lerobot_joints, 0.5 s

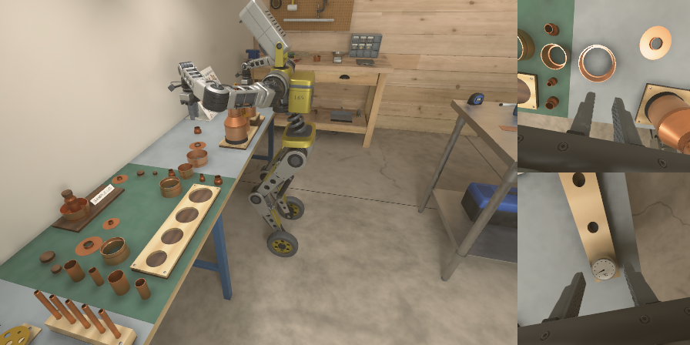R joints 99 77 -115 68 -82 75 -9, 403 -581 80, 0 0 -100, -4 -100 0, 53. L joints 113 63 -99 111 -76 98 44, 397 282 249, 0 0 -100, -7 -100 0, 25. Torso joints 364. Base. Camera -195 1324 720, 22 -79 -57, -97 -25 -2
{"right_j1.pos": 98.5, "right_j2.pos": 77.5, "right_j3.pos": -115.5, "right_j4.pos": 68.1, "right_j5.pos": -81.9, "right_j6.pos": 74.7, "right_j7.pos": -8.6, "right_grip.pos": 48, "left_j1.pos": 113.1, "left_j2.pos": 63.2, "left_j3.pos": -98.5, "left_j4.pos": 110.6, "left_j5.pos": -76.0, "left_j6.pos": 97.6, "left_j7.pos": 43.7, "left_grip.pos": 23, "t1.pos": 363.5, "forward.pos": 0.0, "left.pos": 0.0, "turn_left.pos": 0.0}

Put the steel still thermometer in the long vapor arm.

{"right_j1.pos": 96.1, "right_j2.pos": 76.9, "right_j3.pos": -115.9, "right_j4.pos": 67.6, "right_j5.pos": -81.0, "right_j6.pos": 72.0, "right_j7.pos": -8.9, "right_grip.pos": 48, "left_j1.pos": 113.1, "left_j2.pos": 63.0, "left_j3.pos": -98.6, "left_j4.pos": 110.6, "left_j5.pos": -76.1, "left_j6.pos": 97.7, "left_j7.pos": 43.8, "left_grip.pos": 23, "t1.pos": 363.5, "forward.pos": 0.0, "left.pos": 0.0, "turn_left.pos": 0.0}
